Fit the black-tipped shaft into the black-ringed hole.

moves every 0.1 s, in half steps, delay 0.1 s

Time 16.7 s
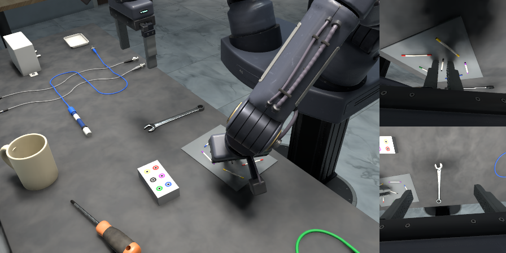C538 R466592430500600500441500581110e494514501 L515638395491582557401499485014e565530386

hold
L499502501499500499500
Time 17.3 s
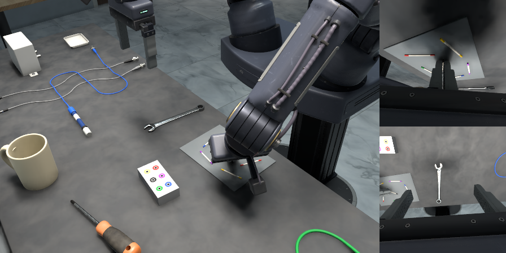C538 R466592430500600500441500581110e494514501 L515638395492582556401500486002e565530386

L489464497479518516500
L482460493475520517500
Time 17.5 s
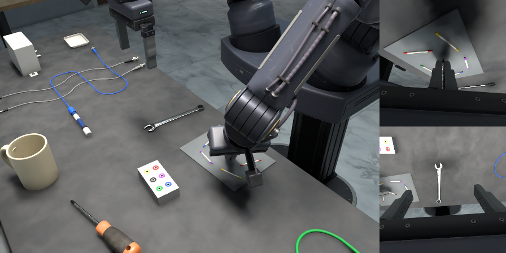C538 R466592430500600500441500581110e494514501 L514634395490586551401494492002e566527388

L477462492475520517500
L475466489475522517500
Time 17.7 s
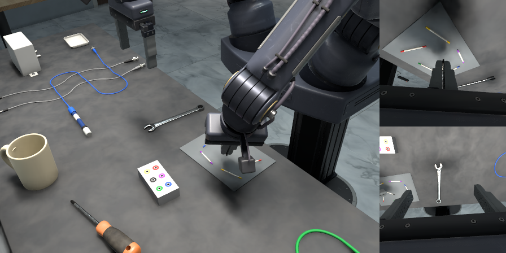C538 R466592430500600500441500581110e494514501 L511630394488590543401487500002e568523391

L473470487475522517500
L470472487475520517500
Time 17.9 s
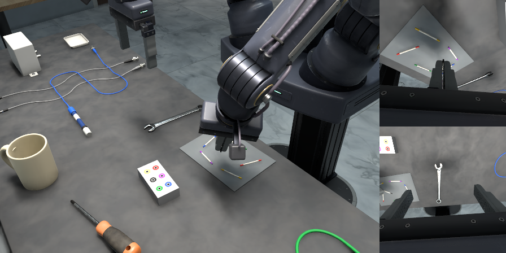C538 R466592430500600500441500581110e494514501 L508627392486592535402481510002e570520394

L469474486473520518500
L470478487475522517500
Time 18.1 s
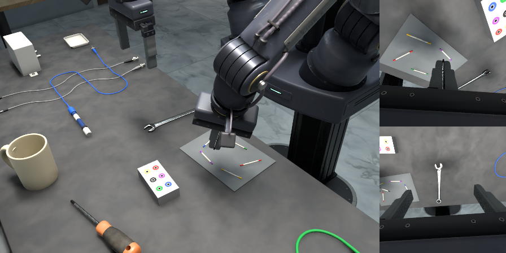C538 R466592430500600500441500581110e494514501 L505624390482594528405476520002e571518396

L470478487475522517500
L469480486475520517500
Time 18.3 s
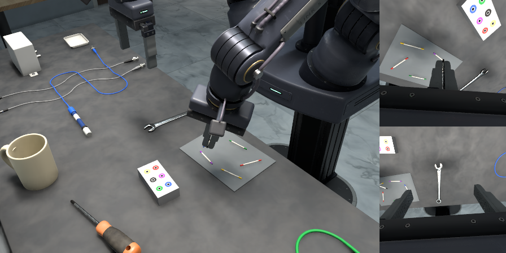C538 R466592430500600500441500581110e494514501 L501621388477596518410472533002e572515399

L472484486473520518500
L472486486475520517500
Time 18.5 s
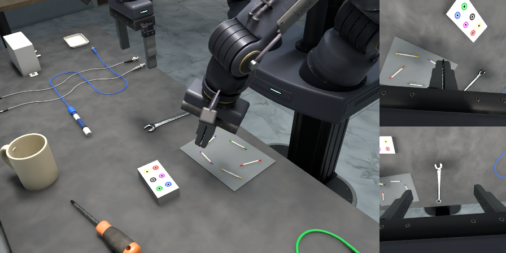C538 R466592430500600500441500581110e494514501 L497619387471595511415469543002e572514400

L470486487475520517500
L470486487473522518500
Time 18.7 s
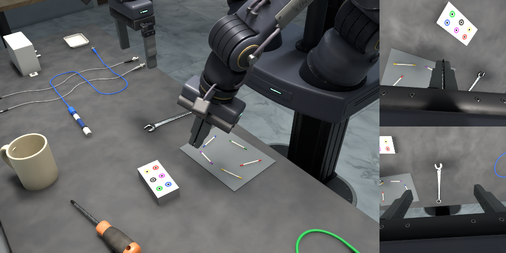C538 R466592430500600500441500581110e494514501 L494618385466594504421469552002e572514401

L470488487473522518500
L470490487476520518500
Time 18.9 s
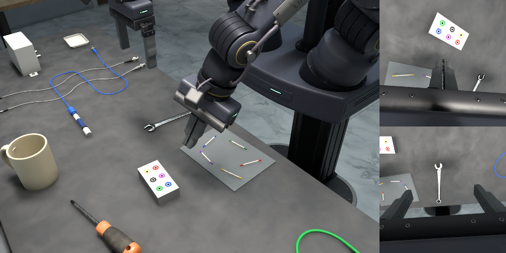C538 R466592430500600500441500581110e494514501 L490617384460591498428469562002e573513402

L473494487476520518500
L475494489475520517500
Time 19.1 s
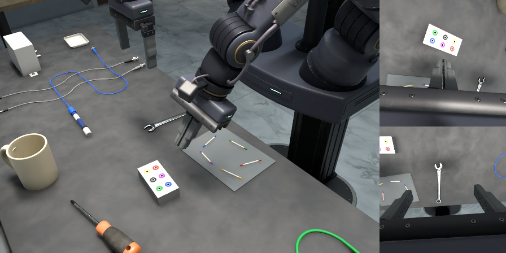C538 R466592430500600500441500581110e494514501 L488616382455589495433470568002e572513402

L473496487473522518500
L473498487473522518500
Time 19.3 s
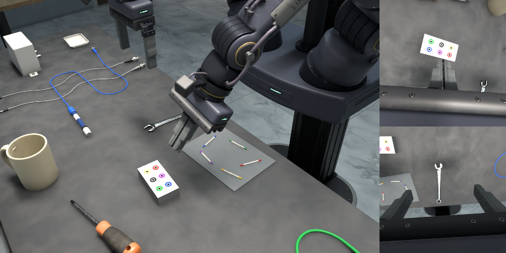C538 R466592430500600500441500581110e494514501 L485616381448585490441473576002e572513402

L475500489475520517500
L475500489475520517500
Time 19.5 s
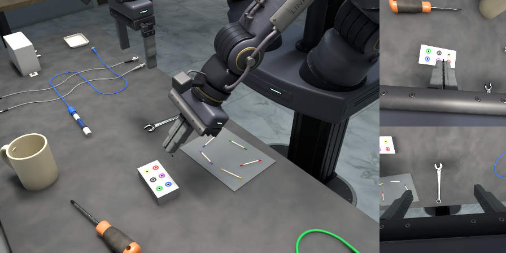C538 R466592430500600500441500581110e494514501 L482616379442580486449477583002e571514402

L476504487475522517500
L477508489475520517500
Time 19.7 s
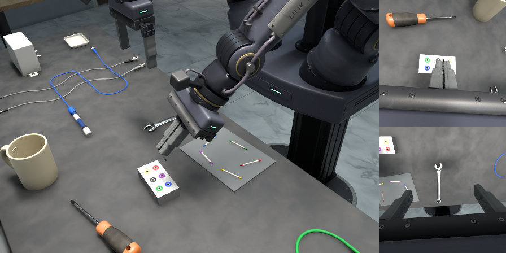C538 R466592430500600500441500581110e494514501 L479616378435575484457483589002e569515401

L480512492476520518500
L484514493479518516500
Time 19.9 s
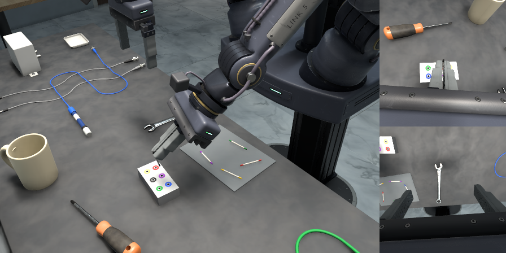C538 R466592430500600500441500581110e494514501 L476618376428567482468490594002e566517400

L491516494482514513500
L494516500484512510500
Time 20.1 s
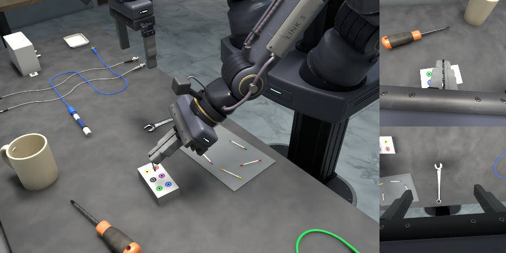C538 R466592430500600500441500581110e494514501 L475620376425563482472494596002e564518399

L497510503490508507500
L501506501494504506500
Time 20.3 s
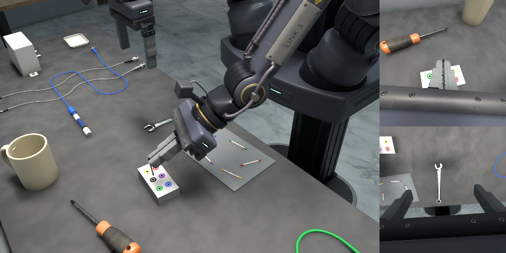C538 R466592430500600500441500581110e494514501 L474621376422560482477499597002e562520398

L501502501497502503500
hold
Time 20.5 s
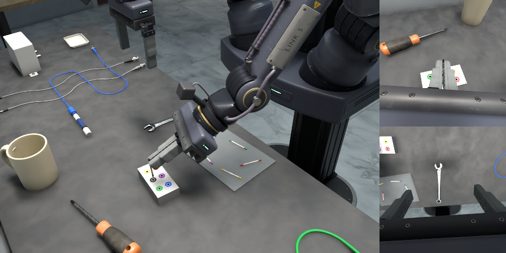C538 R466592430500600500441500581110e494514501 L474622376421558482478500597002e561521398

hold
L501498501
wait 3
L503498503
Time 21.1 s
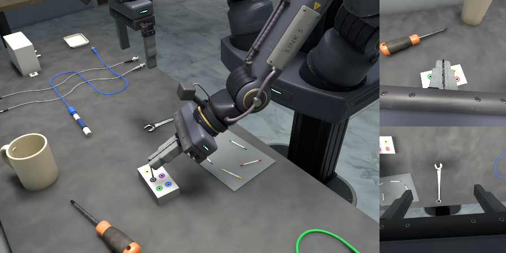C538 R466592430500600500441500581110e494514501 L474622376421558482478500598002e561521398

hold
hold
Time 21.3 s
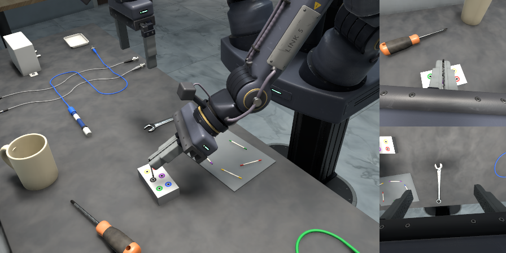C538 R466592430500600500441500581110e494514501 L474622376421558482478500598002e561521398

hold
L501502504
L501508507
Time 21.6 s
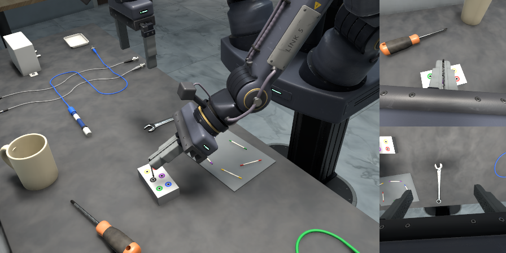C538 R466592430500600500441500581110e494514501 L474622376420558482478500598002e561521398

L503508506
L503504503
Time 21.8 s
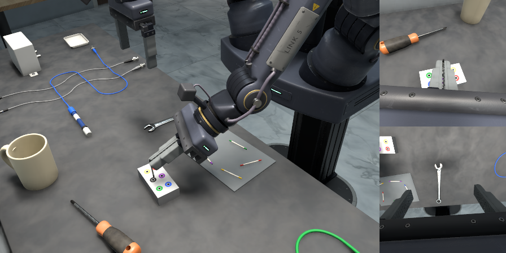C538 R466592430500600500441500581110e494514501 L474623377421558482478500598002e560521398

hold
L501500501
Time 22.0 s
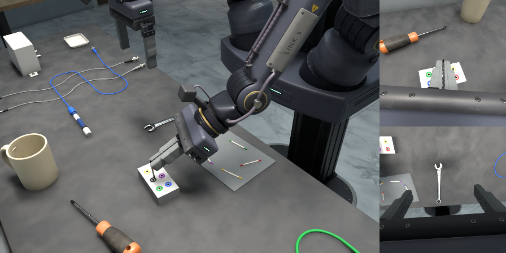C538 R466592430500600500441500581110e494514501 L474624377421558482478500598002e560522398

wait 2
L501500501
L501502501
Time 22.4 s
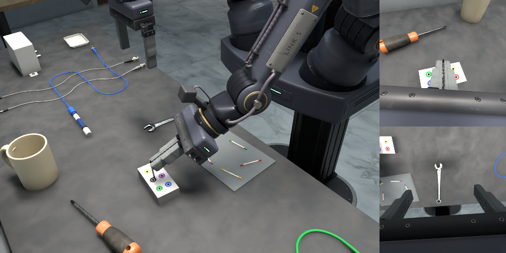C538 R466592430500600500441500581110e494514501 L474624377421558482478500598002e559522398

L501504501
L501506501
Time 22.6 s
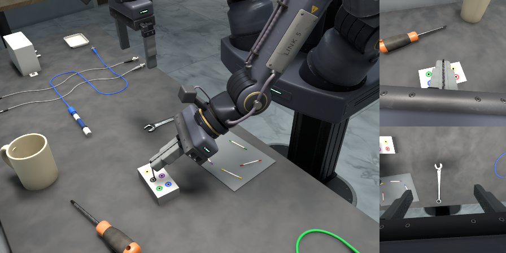C538 R466592430500600500441500581110e494514501 L474624377420558482478500598002e559522398

hold
L501502501
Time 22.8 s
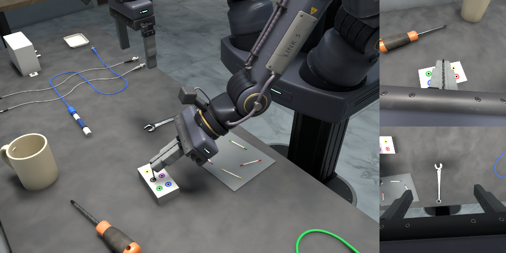C538 R466592430500600500441500581110e494514501 L474625377420558482478500598002e559523397

hold
hold
L501498501497500506500
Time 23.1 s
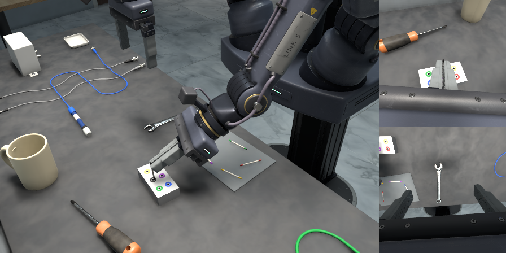C538 R466592430500600500441500581110e494514501 L474625377420558482478500598002e559523397

L501494501497500511500
L500492500
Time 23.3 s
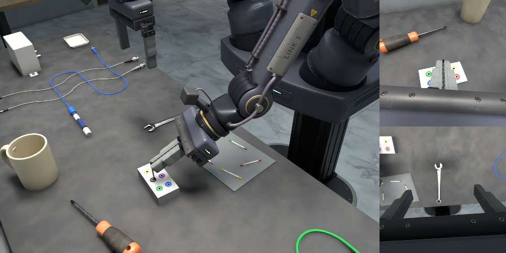C538 R466592430500600500441500581110e494514501 L475624376418554481478500598002e558523397

L500494500499500504500
hold
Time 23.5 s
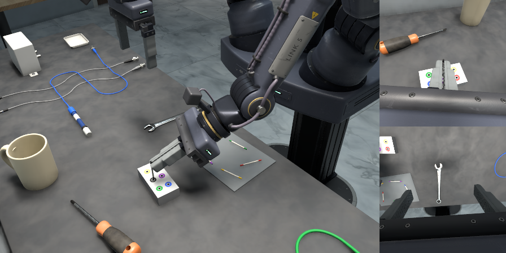C538 R466592430500600500441500581110e494514501 L474624376417553481478500598002e558523397

hold
L500500503
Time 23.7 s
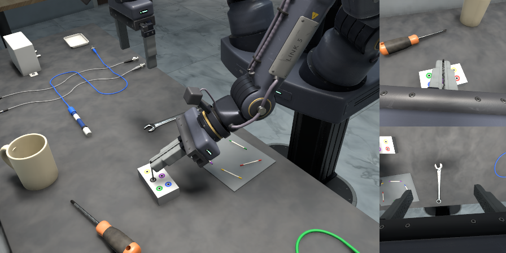C538 R466592430500600500441500581110e494514501 L474624376417553481478500598002e558523397

L501502504
L501504504
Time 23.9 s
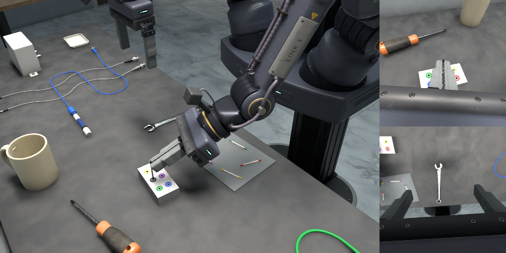C538 R466592430500600500441500581110e494514501 L474624376417553481478500598002e558523397

L501506501
hold
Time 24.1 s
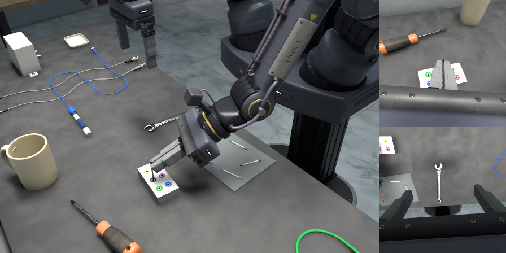C538 R466592430500600500441500581110e494514501 L474625377417552481478500598002e557524397

L501504501
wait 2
L501498501
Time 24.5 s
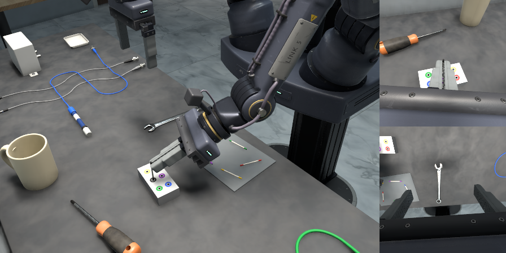C538 R466592430500600500441500581110e494514501 L474625377417552481478500598002e557524397

L501494501
L501492501
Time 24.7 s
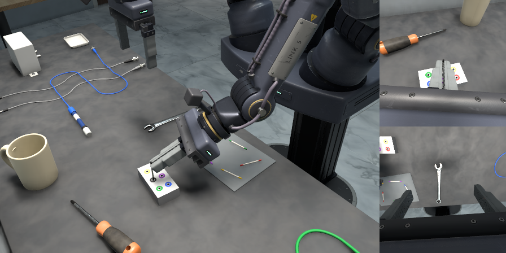C538 R466592430500600500441500581110e494514501 L474625377417553481478500598002e558524397

hold
hold
